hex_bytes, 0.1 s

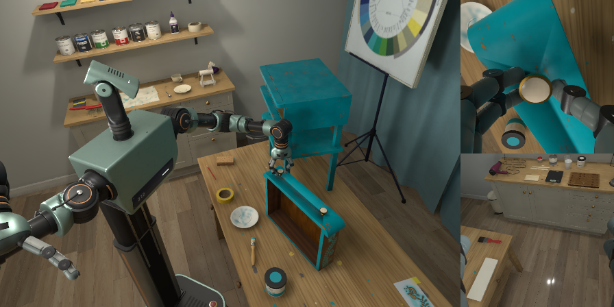R -371 463 249, 50 50 -71, -83 4 -56, 126, tips 0 -75 146, 12 74 147, -12 74 147. L 149 987 1087, 0 100 0, 100 0 2, 23, tips 0 21 146, 12 -20 146, -12 -19 146. Camera 1324, -5 62 78, 100 9 0

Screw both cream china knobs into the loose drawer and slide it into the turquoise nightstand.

8008008008008008000008008008008008008008008008007FC8028047F7804A2DF0680080F8048008008008007F1802
